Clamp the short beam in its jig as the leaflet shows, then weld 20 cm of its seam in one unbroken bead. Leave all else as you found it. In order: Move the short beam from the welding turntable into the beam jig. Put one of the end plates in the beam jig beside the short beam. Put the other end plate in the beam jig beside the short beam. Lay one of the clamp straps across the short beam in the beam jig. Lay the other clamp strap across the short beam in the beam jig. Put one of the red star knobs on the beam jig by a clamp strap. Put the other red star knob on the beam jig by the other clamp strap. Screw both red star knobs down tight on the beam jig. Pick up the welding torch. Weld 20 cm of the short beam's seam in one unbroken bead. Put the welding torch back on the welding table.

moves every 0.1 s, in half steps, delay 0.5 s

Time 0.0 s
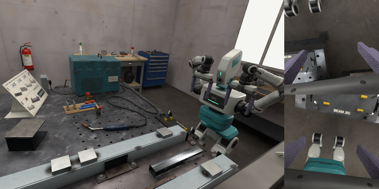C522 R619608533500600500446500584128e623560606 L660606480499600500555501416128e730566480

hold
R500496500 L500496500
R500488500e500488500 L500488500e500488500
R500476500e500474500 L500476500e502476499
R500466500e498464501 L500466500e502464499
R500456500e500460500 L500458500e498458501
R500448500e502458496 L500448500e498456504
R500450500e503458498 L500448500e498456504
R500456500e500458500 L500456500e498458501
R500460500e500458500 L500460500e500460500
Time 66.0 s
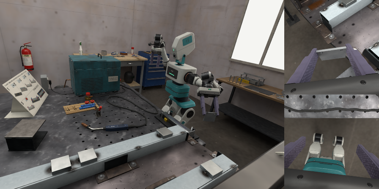C522 R542585653500600500460500591128e556538724 L622611463503570428400500496070e666602558

R498500501 B489500530
R498500501 B492500522
L497498499 B495500514
R497500502 L495498499 B497500507
hold
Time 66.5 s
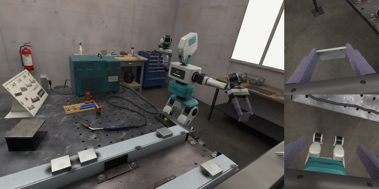C522 R563585642500600500440500580128e561538713 L683611474518569430403500474070e707602577

L498500501
hold
hold
R500500500
hold
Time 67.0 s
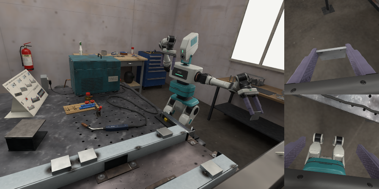C522 R569585639500600500435500576128e562538712 L699611479523570432405500468070e715602582

hold
L488502503
L468504505501500502500
L442508508505500504500
L419512513506498506500
L398518516508498505500
L385522521509498507500
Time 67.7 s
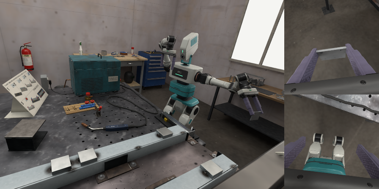C522 R569585639500600500435500576128e562538712 L698611479523569432405500468070e715602582

L384522527509498507500
L386522530508498505500
L388522534508496502500
L388522538507496500500
L389522544505496501500e431496481
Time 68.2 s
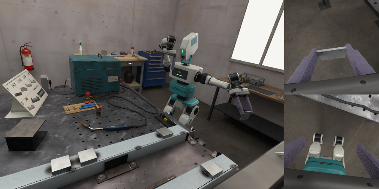C522 R569585639500600500435500576128e562538712 L678615483521574436406498467070e704602576

L391522548505496501500e431496485
L394520549504496500500e426498488
L396520552504494500500
L398520555503494498500
L400522559
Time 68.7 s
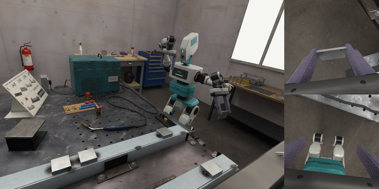C522 R568585639500600500435500576128e562538712 L646622492521579442407498464070e686602569

L400522563501496497500e422494506
L402520567501496497500e427470510
L406518569498496497500e430460516
L410518572496496498500e427454522
L412520575496496498500e422456530
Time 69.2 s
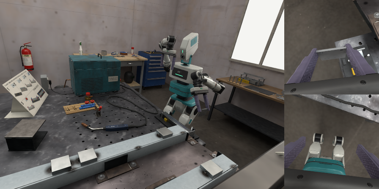C522 R569585639500600500435500576128e562538712 L620627505524581446409500459070e668602568

L413518577496496498500e416458538
L415518580495496496500e413458549
L417518584494496497500e410460560
L421520586492498498500e410468567
L424520587489498497500e414488571
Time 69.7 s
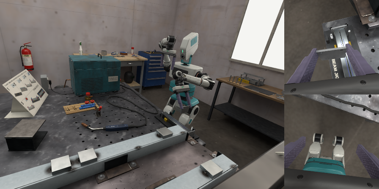C522 R568585639500600500435500576128e562538712 L592634526529578445411502455070e643592573

L433518579490498499500e425508565
L443516569493498500500e439520557
L461512548495500499500e458518543
L476506530496500500500
L490504515
